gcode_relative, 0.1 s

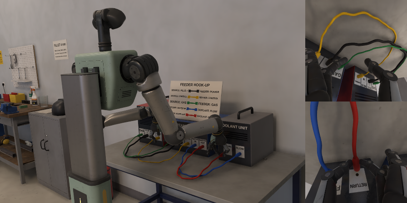R 605 -298 76, 35 7 -93, 0 100 7, 13, tips 0 -16 144, 23 78 145, 0 14 146, -23 77 146. L 496 88 128, 32 20 -93, -63 77 -5, 42, tips 0 31 145, 23 -100 131, 0 -29 146, -23 -102 130. Base. Camera -848 -1181 680, 71 69 -16, 69 -72 -7

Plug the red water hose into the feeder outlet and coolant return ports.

T1 G91 G1 X0.0 Y0.0 Z0.0 A0.0 B0.0 C0.0 S0.4
T2 G91 G1 X-7.7 Y19.5 Z-3.6 A0.7 B0.0 C3.3 S42.0
